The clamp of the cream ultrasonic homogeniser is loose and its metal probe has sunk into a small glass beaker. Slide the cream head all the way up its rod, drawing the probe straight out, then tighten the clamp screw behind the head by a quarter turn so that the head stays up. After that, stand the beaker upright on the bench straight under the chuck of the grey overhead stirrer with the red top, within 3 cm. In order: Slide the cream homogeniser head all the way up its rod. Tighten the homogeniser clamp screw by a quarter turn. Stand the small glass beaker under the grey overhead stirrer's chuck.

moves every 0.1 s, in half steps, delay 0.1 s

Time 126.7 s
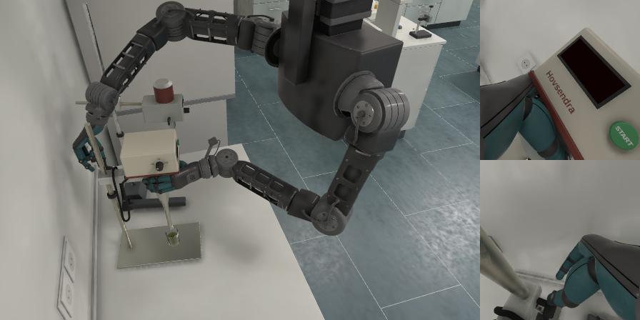C540 R384692469530589465405527486016t515522626i515562625m507544574r490540566e442612560 L432690465408507538538499592096t506510622i517394624m502400625r486399621e563698424

R509524507t499540485
R509514507 L504488501
R505504507 L504490501
R498496506 L503490500
R491492505 L503490500
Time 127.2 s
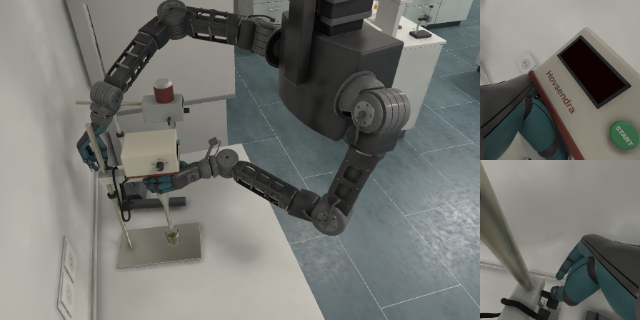C540 R388691469529589466404526487004t514534624i515562625m507544574r490540566e443611561 L433690465408507538538499592096t506510622i517394624m502400625r486399621e563699424

R491496505t500521489 L500490500
R496494499t501489505
Rt502479509
Rt502479509
Rt501486504i500499500
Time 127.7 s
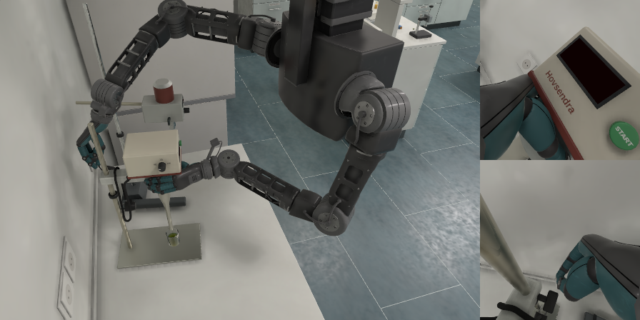C540 R387690470527590466404524487000t513551618i515563625m507544574r490540566e443610562 L434691465408507538538499592096t506511622i517394624m503401625r487399621e563699424

hold
hold
R501500498
R502502497
R501506498
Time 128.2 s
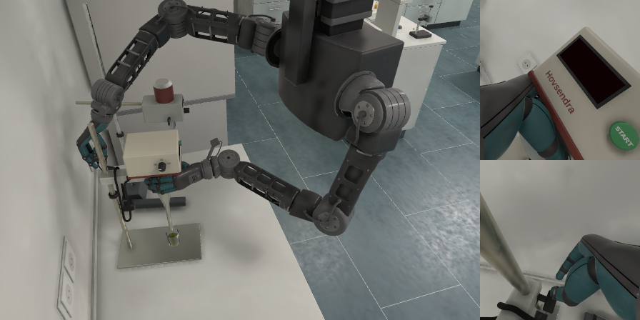C540 R387690470527590466404524487005t515532624i515561625m507544574r490540566e443610562 L434691465408507538538499592096t506511622i517394624m503401625r487399621e563699424

R497510500
R496514499
R496514499
R497518500t500502500
R499520502t500504500
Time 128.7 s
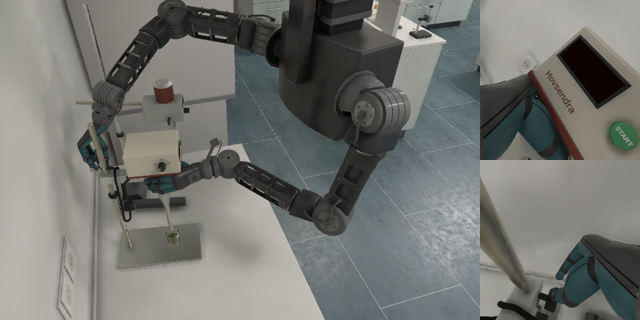C540 R387692469527590466404524487009t515529624i515561625m507544574r490540566e443611562 L434691465408507538538499592096t506511622i517394624m503401625r487399621e563698424

Rt499506500
Rt498508499
Rt498510499
Rt497511498
Rt497512498
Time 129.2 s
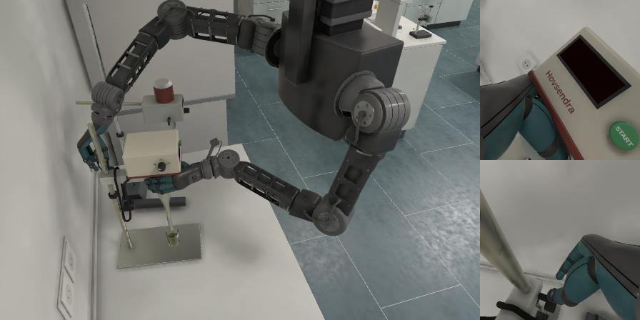C540 R387692469528590465404525487012t517526626i515561625m507544574r490540566e443611562 L434691465408507538538499592096t506511622i517394624m503401625r487399621e563699424

R500514500t497513497 L496488499
R498510503t497514497 L497488500
R493508502t497514496
R486504502t497515496 L500490500
R482504503t496516495
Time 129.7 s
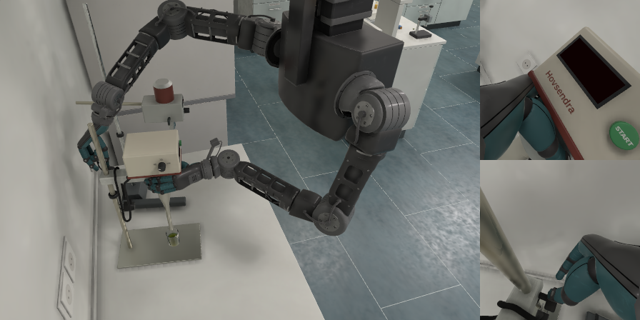C540 R387692469528590466404525487011t516527626i515561625m507544574r490540566e443611562 L434691465408507538538499592096t506511622i517394624m503401625r487399621e563699424

R482508503t497518495 L500490500
R486510502t497520494 L500490500
Rt497523494
Rt497525493
Rt498527492
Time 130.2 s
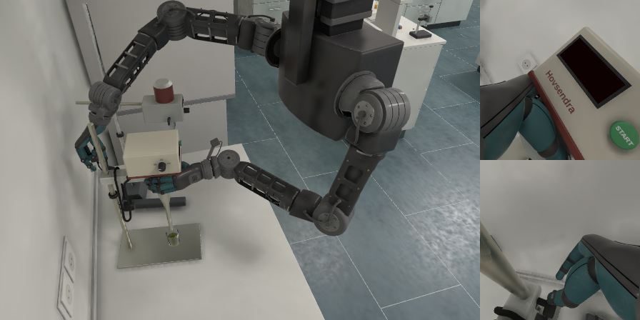C540 R386692469528590466404525487015t515523626i515561625m507544574r490540566e442611561 L434691465408507538538499592096t507510622i517394624m503400625r487399621e564699424

R491510505t498528492
Rt498530491
R488510506t498531490
R485512503t498533489
R485516503t499534489
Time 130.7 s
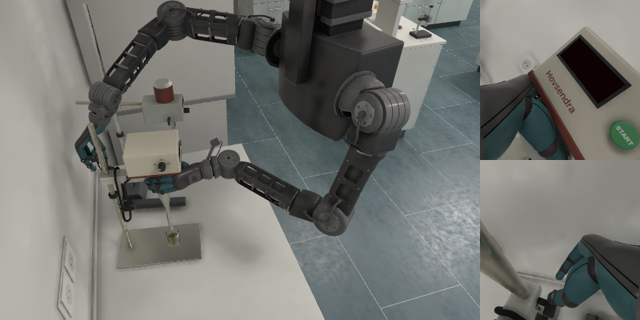C540 R386692469528589466404525487014t515524626i515561625m507544574r490540566e442611561 L434691465408507538538500592096t507510622i517394624m503400625r487399621e564699424

R488522506t499536488
R491524505t500537487
R492526507t500538486
Rt500539485
R493526505
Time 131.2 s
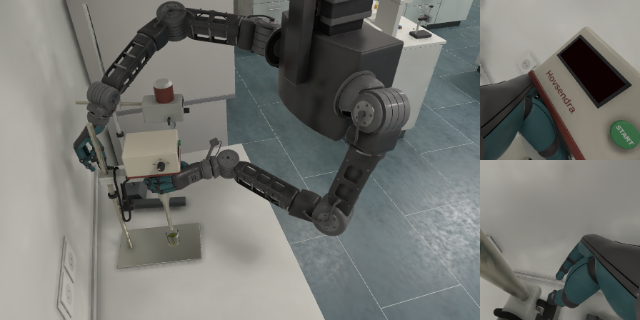C540 R385692469529589465404526487015t515523626i515561625m507544574r490540566e442612560 L433691465408507538538500592096t507510622i517394624m503400625r487399621e563698424

R493526505t499539485
hold
Rt499539484
R492524507
R491520505t499539484
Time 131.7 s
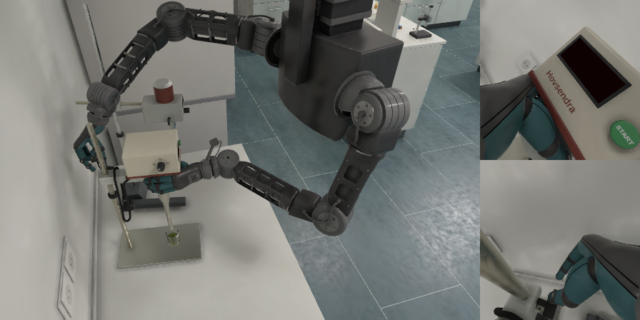C540 R385692469529589465404526487014t515524626i515561625m507544574r490540566e442612560 L433691465408507538538500592096t507510622i517394624m503400625r487399621e563699424

R488518506
R492514501t499513494
R491496498t501483509e499490494
R496504499t502478510 Le497498490
R498508499t502481508
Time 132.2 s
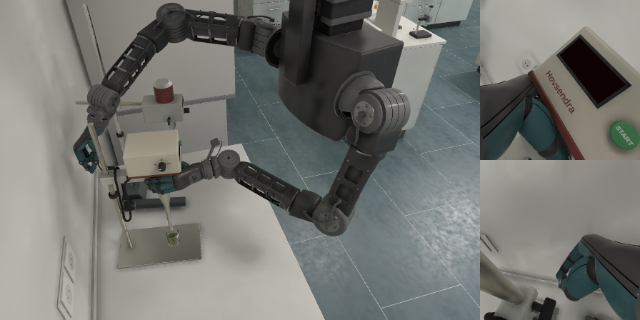C540 R383694469528590466404525487000t513552617i515563626m507544574r490540566e442612559 L434691465408507538538500592096t507510622i517394624m503400625r487399621e564699424

R500508500t501490503
R499506502
hold
hold
hold
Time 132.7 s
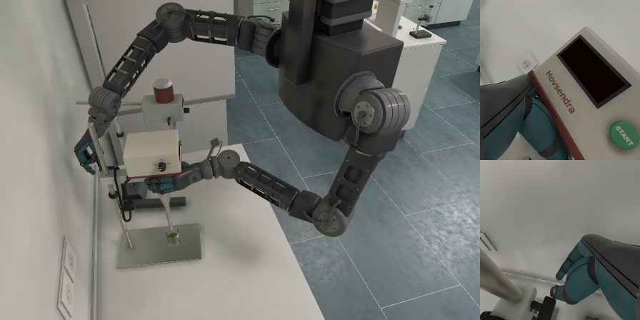C540 R384696469527590466404524487005t515533625i515562625m507544574r490540566e442612559 L434691465408507538538499592096t507510622i517394624m503400625r487399621e563699423

R498498499
hold
R501500498
hold
hold
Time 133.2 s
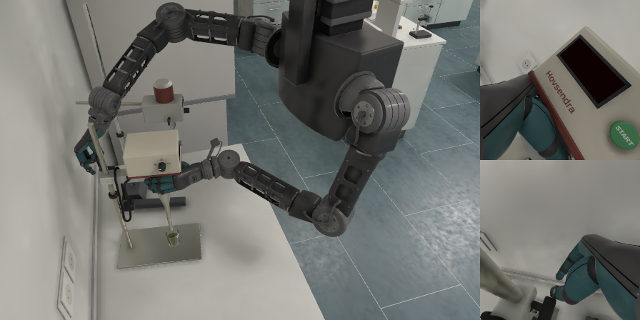C540 R384696469527590466404524487005t515533625i515562625m507544574r490540566e442612559 L434691465408507538538499592096t507510622i517394624m503400625r487399621e563699423

hold
R498486499t501490500i500508500 L500496500t504478504i501512503m501509500r501504501
R498472499t501488499 Lt499500500i500501500m500501500r500500501
R499454502t500487499 Lt500502500i500498499m500498500r500498500
R505442507t500489500 L501498498t501503499i500496498m500496500r500496500
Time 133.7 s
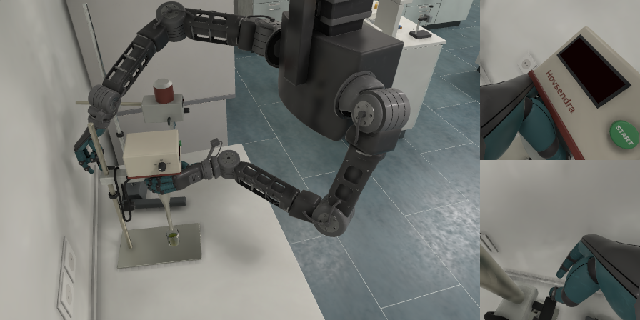C540 R384695469527590466404524487009t515531624i515565625m507544574r490540566e442611559 L434691465408507538539500592096t507511622i517394623m503400625r487398621e563699423

R510426510t499495501 L513502493t504506498i501491494m501490497r500489497
R514416514t500502501 L531506484t508506498i503490494m501490497r501491497
R519414518t500505500 L556508471t508504498i503493496m501494498r501495498
R521414519499500502500 L574512464t505500500i503501501
R523416519e521468537 L581528465496500492500t501498501i501506504
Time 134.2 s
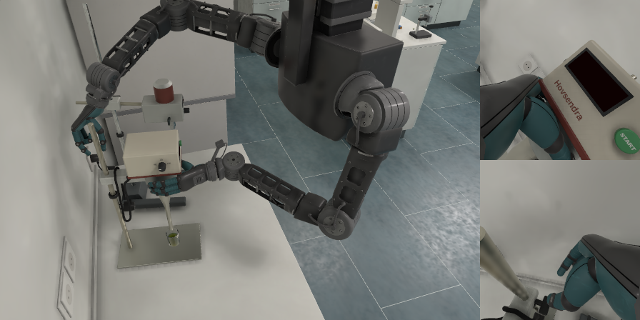C540 R386678472527590466404524487021t515521624i515569625m507544574r490540566e445605567 L438691464408506539540500592096t511520619i519383617m504389623r487388619e569699420

R531416519 L572544468493502489500t499497501i501506504
R539420518 L544570476491506483500t499498501
R549428519500500500500 L516592487487508477500t502499500e513494474
R558434518499500502500 L495604496487508474500t502500500e490496484
R565440518 L490606497486508473500
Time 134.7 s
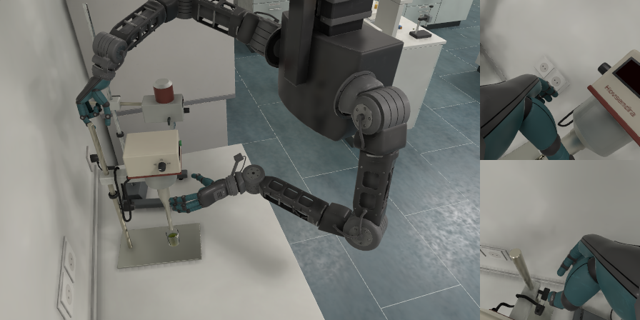C540 R395655477525590465403522488018t515524624i515569625m507544574r490540566e451599577 L453704456411520542543501590096t513517620i521389621m504388623r487388619e582698411

R573450517497500500500 L487606497486508473500
R577458515497500500500 L488606498486508473500
R581462513497500500500 L487604497486508473500
R581462513497500500500 L488604498486508473500
R581462513497500500500e528500535 L487604497486508473500
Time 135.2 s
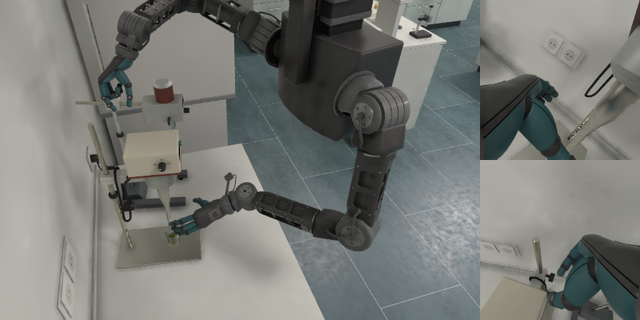C540 R414643481524590463403520488018t515524624i515569625m507544574r490540566e458598588 L451732456422544544549502587096t515517620i521389621m504388623r488388619e577698410

R578464514497498500500 L487602500487510474500
R567470512 L488586498489508478500
R551478510498500499500 L491564498491506483500e465496508
R529486505 L496536499e478496503
R510494500500500500500
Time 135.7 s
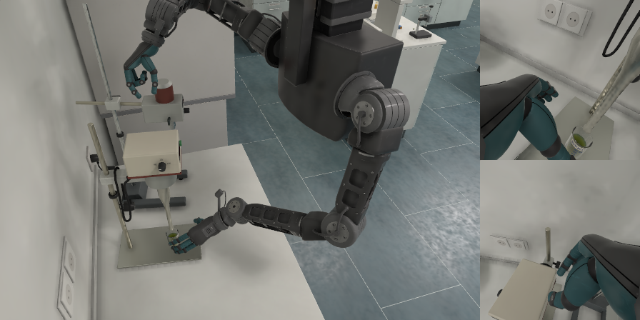C540 R430635484523589461403519487018t515524624i515569625m507544574r490540566e464599595 L448755456434561543555501583096t515517620i521389621m504388623r488388619e568698413

hold
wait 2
R500500500
hold
R502500501
hold
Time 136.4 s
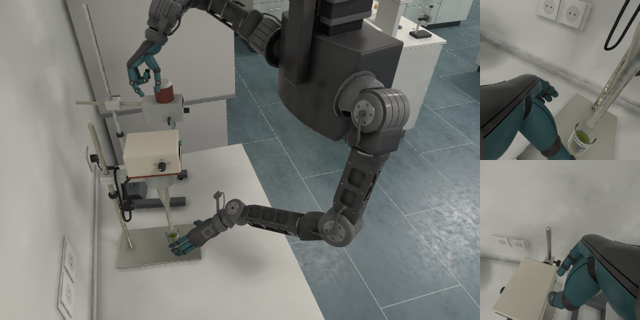C540 R433634484523589461403519487018t515524624i515569625m507544574r490540566e464599596 L448758456436564543556500583096t515517620i521389621m504388623r488388619e566697413

hold
R500500500
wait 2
L492508507t500496503i500504503m500506503r500506503
L483518515
L473526522t500495503i500506503m500506502r500506502
R500500500 L470528525t500493502i500506502m500505500r500505500
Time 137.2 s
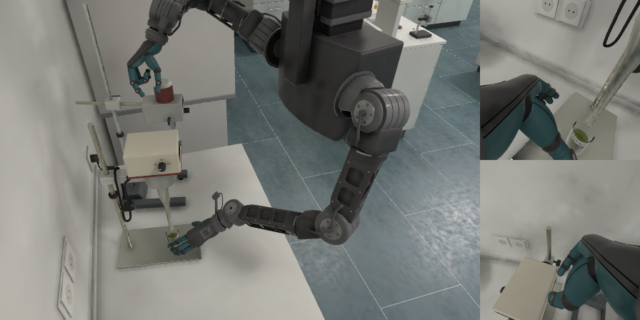C540 R433634484523589461403519487018t515524624i515569625m507544574r490540566e464599596 L445760458436564543556500583096t515514622i521392623m504393625r488393621e565698415

L469530524m500505500r500505500
L467530525i500503501m500505500r500505500
L467532525t500500501i500506500m500505500r500505500
L469532524t500495500m500505500r500505500e445482538
L474526520t500494500i500504500m500505500r500505500e446480529
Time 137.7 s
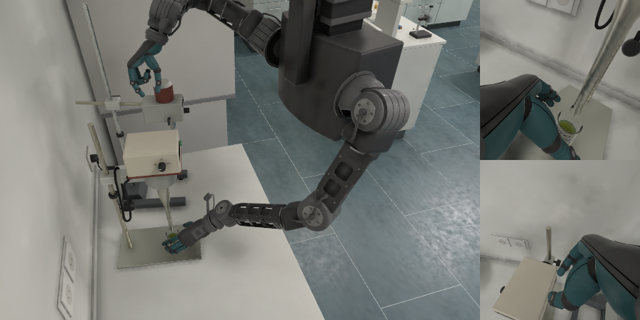C540 R433634484523589461403519487018t515524624i515569625m507544574r490540566e464599596 L438767463436564543556500583093t515508624i521400626m504401625r488400621e554696426

L479518514i500505500m500505500r500505500e457482522
L489510507t500495500i500505500m500505500r500505500
Lt500494500i500504500m500505500r500505500
Lt500494500i500505500m500505500r500505500
L500500500t500494500i500505500m500505500r500505500
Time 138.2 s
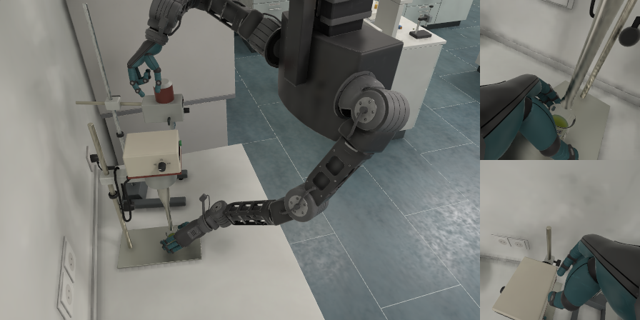C540 R433634484523589461403519487018t515524624i515569625m507544574r490540566e464599596 L434772466436564543556500583074t515498624i521409625m504409625r488409621e545693431

Lt500495500i500505500m500505500r500505500
Lt500495500i500505500m500505500r500505500
Lt500495500i500505500m500505500r500505500
Lt500495500i500505500m500505500r500505500
Lt500495500i500505500m500505500r500505500
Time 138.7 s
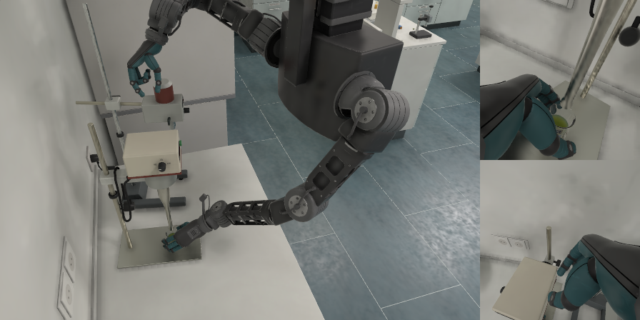C540 R433634484523589461403519487018t515524624i515569625m507544574r490540566e464599596 L434772466436564543556500583058t515490624i521417625m504417625r488417621e545693431

Lt500496500i500505500m500505500r500505500
Lt500496500i500505500m500505500r500505500
Lt500496500i500505500m500505500r500505500
Lt500496500i500505500m500505500r500505500
Lt500496500i500505500m500505500r500505500
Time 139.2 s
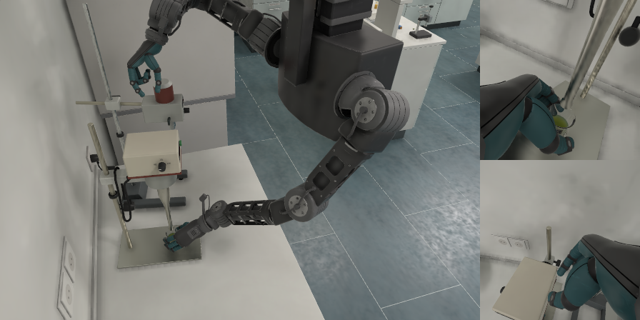C540 R433634484523589461403519487018t515524624i515569625m507544574r490540566e464599596 L434772466436564543556500583044t515484624i521425625m504425625r488425621e545693431

Lt500496500i500505500m500499500r500505500
Lt500496500i500505500r500505500
Lt500501500i500505500r500505500
L501496498t500496499i500503499m500503499
L504488498t501489498i500505498m500505499r500501500
